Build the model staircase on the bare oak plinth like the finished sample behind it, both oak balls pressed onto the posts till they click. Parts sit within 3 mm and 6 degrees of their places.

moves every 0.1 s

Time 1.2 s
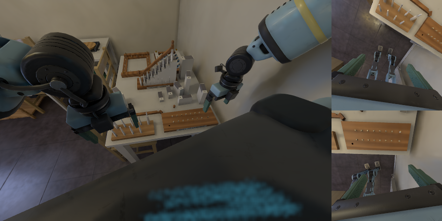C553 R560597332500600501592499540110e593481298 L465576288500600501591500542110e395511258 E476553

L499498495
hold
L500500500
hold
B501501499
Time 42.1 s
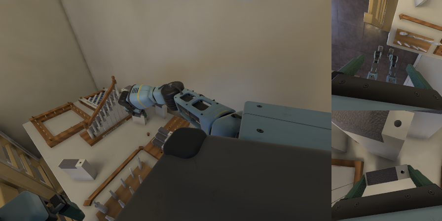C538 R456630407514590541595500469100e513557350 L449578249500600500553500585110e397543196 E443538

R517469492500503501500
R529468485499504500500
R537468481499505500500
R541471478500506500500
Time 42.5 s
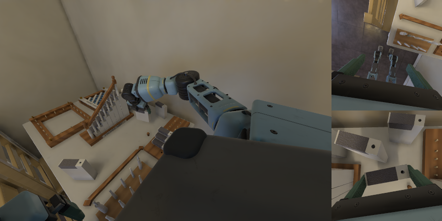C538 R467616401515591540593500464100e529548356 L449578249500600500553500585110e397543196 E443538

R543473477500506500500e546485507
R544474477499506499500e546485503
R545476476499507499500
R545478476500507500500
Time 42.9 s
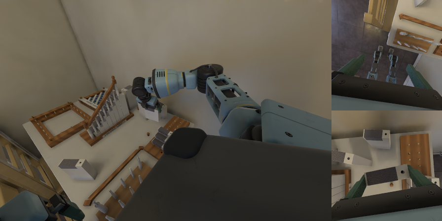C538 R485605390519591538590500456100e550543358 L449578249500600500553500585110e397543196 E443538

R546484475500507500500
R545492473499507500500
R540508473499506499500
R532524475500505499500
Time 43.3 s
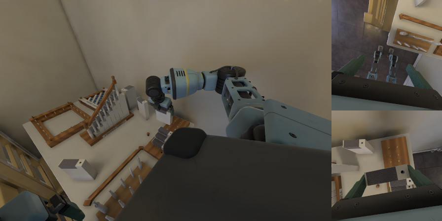C538 R504603379522591536585500447100e568544355 L449578249500600500553500585110e397543196 E443538

R520533482500504500500
R509533489499503500500
R502527493499502500500
R499520496e493501502
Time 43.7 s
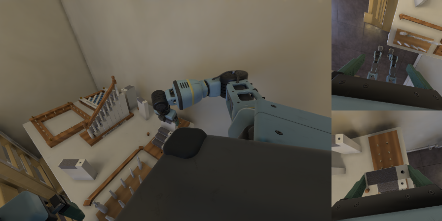C538 R510616373524591534582500443100e571548354 L449578249500600500553500585110e397543196 E443538

R499511498500501500500
hold
hold
hold
R499502497
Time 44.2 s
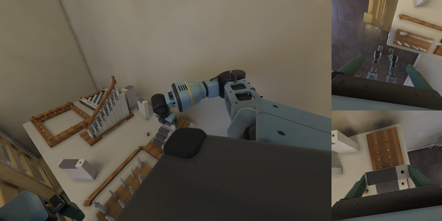C538 R509619372524591534582500442100e569547355 L449578249500600500553500585110e397543196 E443538

R498505495
R498505496
R499504499
R500504500
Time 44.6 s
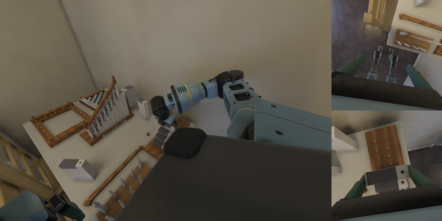C538 R509621371524591534582500442100e568548355 L449578249500600500553500585110e397543196 E443538

R500503500
R500503500
R500503500
R500504499501500500500
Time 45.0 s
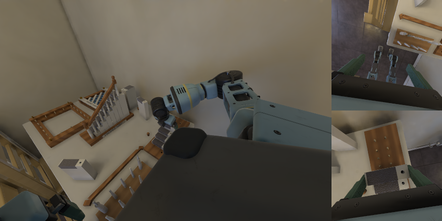C538 R509623371524591534582500442100e568548355 L449578249500600500553500585110e397543196 E443538

R500505498502500499500
R500505499
R500504499501499500500
R500503499
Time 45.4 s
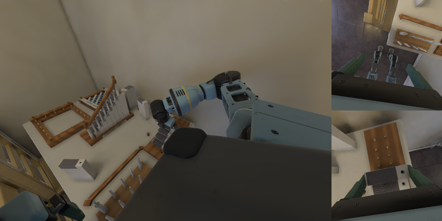C538 R509625371525590536582500443100e567549355 L449578249500600500553500585110e397543196 E443538

R500501499500500500500
hold
hold
R500502500500500500510
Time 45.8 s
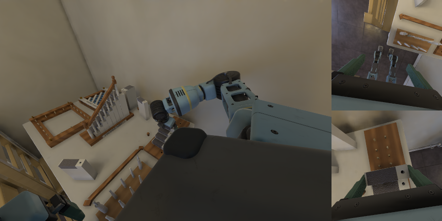C538 R509625371525590536582500443100e566549355 L449578249500600500553500585110e397543196 E443538

hold
hold
hold
R500491500
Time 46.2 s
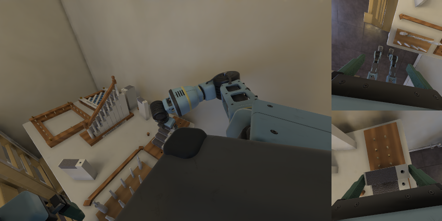C538 R509626371525590537582500443110e566549355 L449578249500600500553500585110e397543196 E443538

R500476500
R499462505499493500500
R496455513498483501500
R493460523496475502500
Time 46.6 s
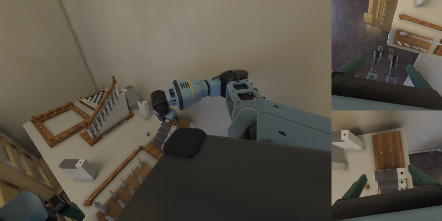C538 R508611373520590538589500454110e572546354 L449578249500600500553500585110e397543196 E443538

R491471536495470501500
R489483543495467501460
R488492545494466500460
R489498544494467499460
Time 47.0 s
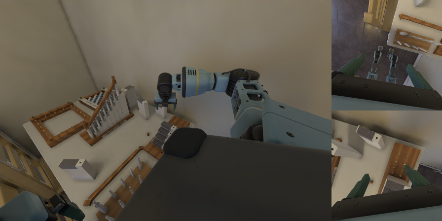C538 R504602391500594534600500500086e577545352 L449578249500600500553500585110e397543196 E443538

R490501543495467499469
R491504542495467498500e485494506
R491506543495467498500
R490507543496470498500
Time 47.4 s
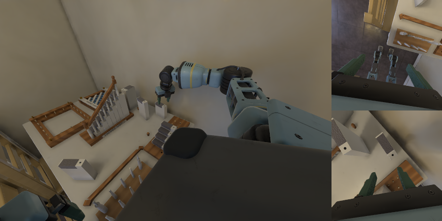C538 R500603407489596525591500542055e570543354 L449578249500600500553500585110e397543196 E443538

R492512539497474497500
R493515531498479497500
R495518520499486498500
R497516510500492499500
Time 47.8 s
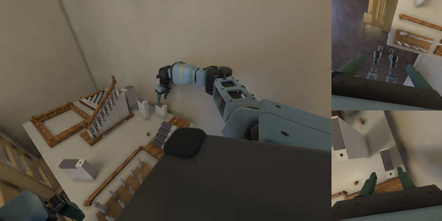C538 R497609423484598515569500572055e555545357 L449578249500600500553500585110e397543196 E443538

R499508504500496499500
R500502501
hold
hold
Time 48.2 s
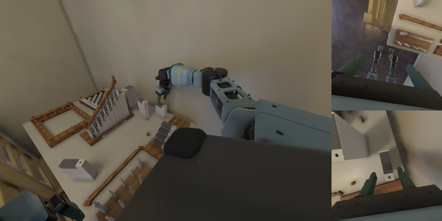C538 R497611424485598514567500574055e553546358 L449578249500600500553500585110e397543196 E443538

R501511500500501500500
R501520500
R501525500500501500500
R500523501
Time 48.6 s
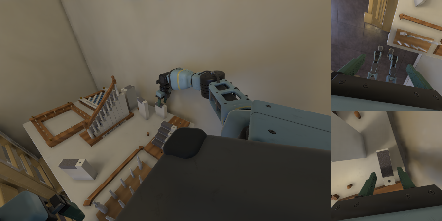C538 R497620425485598514568500573055e552549358 L449578249500600500553500585110e397543196 E443538

R500519500
R499513500
R500507500
hold
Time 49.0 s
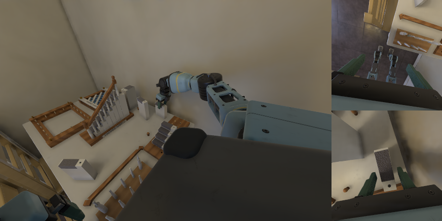C538 R497625425485598514568500573055e550552358 L449578249500600500553500585110e397543196 E443538

hold
R500500500500500500460
R500500500500500500460
R500500500500500500460
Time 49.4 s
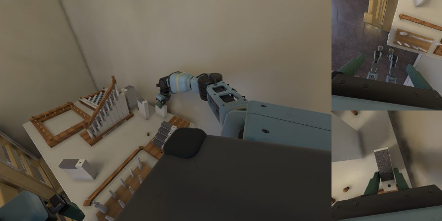C538 R497625425485598514568500573031e551552358 L449578249500600500553500585110e397543196 E443538

R500500500500500500463
hold
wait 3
R501490498
R503480494
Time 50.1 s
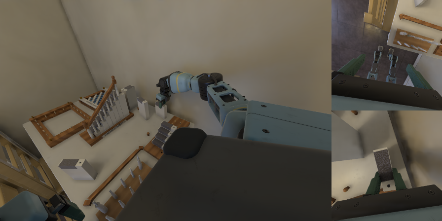C538 R497623424485598514568500573031e552551357 L449578249500600500553500585110e397543196 E443538

R507474482500499501500e528483498
R513475469500497501500e543486494
R517479459499496501500e549493490
R519484455499496500500
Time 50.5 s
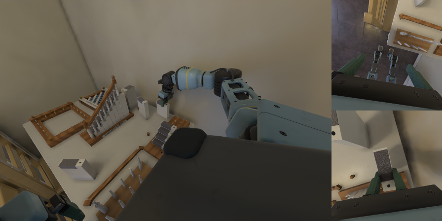C538 R502613412484598514565500576031e568546355 L449578249500600500553500585110e397543196 E443538

R520487453499496500500
R520490452499496500500
R519492453499496501500
R518494455499496501500
